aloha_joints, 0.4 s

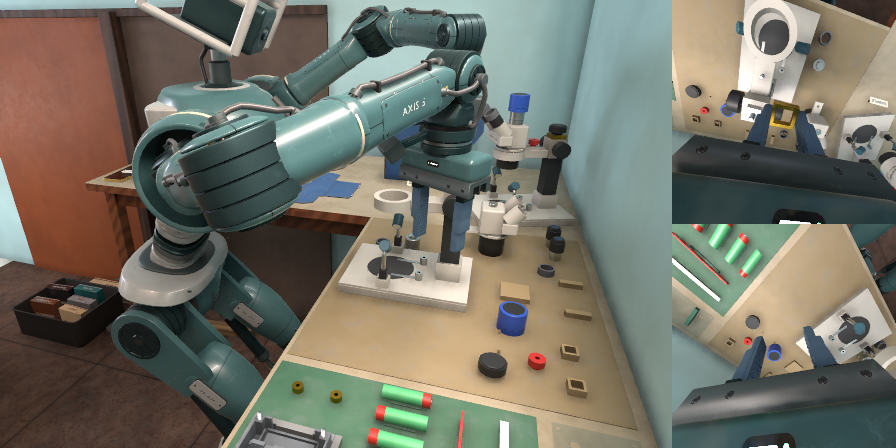R joints 122 58 -102 110 111 -99 4, 405 -262 192, 0 0 -100, -73 68 0, 54. L joints 126 4 -106 75 128 -89 55, 443 -33 230, -1 1 -100, 18 98 1, 33. Torso joints 263. Base. Camera 325 -852 472, -9 91 -41, 100 10 -1
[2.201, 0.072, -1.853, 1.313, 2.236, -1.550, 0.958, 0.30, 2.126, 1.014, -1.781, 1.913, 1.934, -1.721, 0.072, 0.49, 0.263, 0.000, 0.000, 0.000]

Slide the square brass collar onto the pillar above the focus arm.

[2.179, -0.076, -1.833, 1.097, 2.247, -1.607, 0.890, 0.00, 2.127, 1.015, -1.780, 1.913, 1.935, -1.720, 0.072, 0.49, 0.263, 0.000, 0.000, 0.000]
